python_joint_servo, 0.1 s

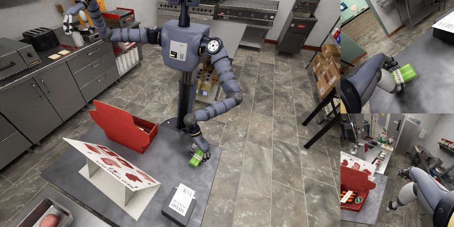R joints 85 59 -25 97 76 -101 36, 520 -360 562, 23 29 -93, 97 -8 21, 96, tips 15 -12 123, 21 106 124, 4 106 125, -13 107 122, -28 104 102. L joints 37 43 -50 89 14 -93 119, 572 384 38, 23 0 -97, -15 -99 -4, 45, tips 16 -13 124, 21 -73 125, 4 -73 125, -12 -72 121, -28 -71 109. Torso joints 822. Base. Camera 1053 475 845, -62 -35 -70, -50 87 0
right.servo_j([1.490, 1.033, -0.438, 1.691, 1.323, -1.767, 0.622])
right.gripper.move(0.096)
right.move_thumb(0.015, -0.012, 0.123)
right.move_index(0.021, 0.106, 0.124)
right.move_middle(0.004, 0.106, 0.125)
right.move_ring(-0.013, 0.107, 0.122)
right.move_little(-0.028, 0.104, 0.102)
left.servo_j([0.639, 0.756, -0.878, 1.558, 0.240, -1.629, 2.071])
left.gripper.move(0.045)
left.move_thumb(0.016, -0.013, 0.124)
left.move_index(0.021, -0.073, 0.125)
left.move_middle(0.004, -0.073, 0.125)
left.move_ring(-0.012, -0.072, 0.121)
left.move_little(-0.028, -0.071, 0.109)
torso.move(0.822)
base.move(0.000, 0.000, 0.000)

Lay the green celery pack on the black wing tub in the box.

right.servo_j([1.488, 1.035, -0.437, 1.691, 1.324, -1.765, 0.622])
left.servo_j([0.681, 0.778, -0.895, 1.649, 0.279, -1.668, 2.015])
left.gripper.move(0.030)
left.move_thumb(0.016, -0.031, 0.122)
left.move_index(0.021, -0.064, 0.123)
left.move_middle(0.004, -0.067, 0.124)
left.move_ring(-0.012, -0.070, 0.121)
left.move_little(-0.028, -0.070, 0.109)
